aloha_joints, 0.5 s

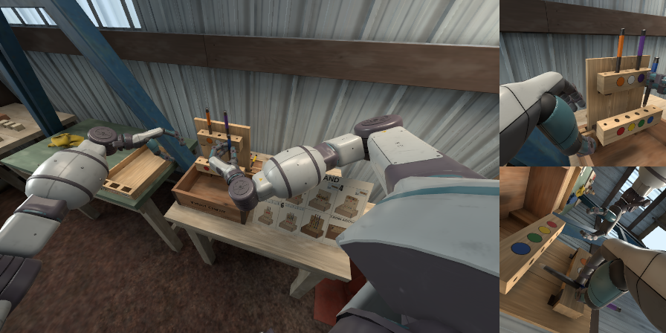R joints 78 59 -101 132 -33 -85 16, 632 -261 305, 73 -69 0, 69 72 4, 8, tips 22 43 153, 30 72 155, 6 72 155. L joints 73 19 -56 59 114 -60 -34, 810 -78 259, -30 -56 -77, -53 77 -36, 69, tips 21 -13 153, 30 -102 154, 6 -103 154. Torso joints 551. Base. Head -32 44. Camera 122 -44 735, 61 -38 -69, -53 -85 0
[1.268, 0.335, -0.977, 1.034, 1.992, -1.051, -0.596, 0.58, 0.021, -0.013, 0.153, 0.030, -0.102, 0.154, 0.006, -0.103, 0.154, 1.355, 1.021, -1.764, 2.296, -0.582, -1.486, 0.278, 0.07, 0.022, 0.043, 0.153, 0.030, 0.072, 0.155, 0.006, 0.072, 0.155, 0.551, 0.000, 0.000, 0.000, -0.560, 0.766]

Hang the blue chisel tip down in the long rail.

[1.267, 0.335, -0.977, 1.035, 1.992, -1.050, -0.596, 0.58, 0.021, -0.013, 0.153, 0.030, -0.102, 0.154, 0.006, -0.103, 0.154, 1.361, 1.013, -1.759, 2.304, -0.527, -1.497, 0.233, 0.00, 0.021, 0.050, 0.151, 0.030, 0.066, 0.153, 0.006, 0.069, 0.154, 0.551, 0.000, 0.000, 0.000, -0.560, 0.766]
